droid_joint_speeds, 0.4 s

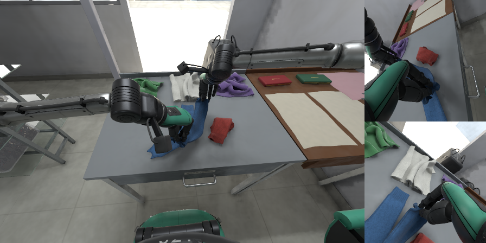R joints 116 43 -114 108 62 -64 79, 558 -134 913, -3 0 -100, 100 -9 -3, 0, tips 15 40 125, 23 51 126, 5 50 125, -12 47 122, -28 49 109. L joints 89 44 -87 130 65 -57 29, 369 -25 914, 0 -2 -100, -47 88 -2, 0, tips 15 -38 125, 25 -51 126, 4 -50 126, -13 -47 122, -28 -49 109. Torso joints 222. Base. Head -5 42. Camera 147 -7 1266, 63 -6 -77, -9 -100 1

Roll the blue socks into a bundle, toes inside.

[-0.06, -0.10, 0.01, -0.02, -0.05, -0.02, 0.10, 1.00, 0.000, 0.000, 0.000, 0.000, 0.000, 0.000, 0.000, 0.000, 0.000, 0.000, 0.000, 0.000, 0.000, 0.000, 0.000, -0.05, 0.14, -0.02, 0.06, -0.02, 0.05, -0.07, 1.00, 0.000, 0.000, 0.000, 0.000, 0.000, 0.000, 0.000, 0.000, 0.000, 0.000, 0.000, 0.000, 0.000, 0.000, 0.000, 0.000, 0.000, 0.000, 0.000, 0.00, 0.00]
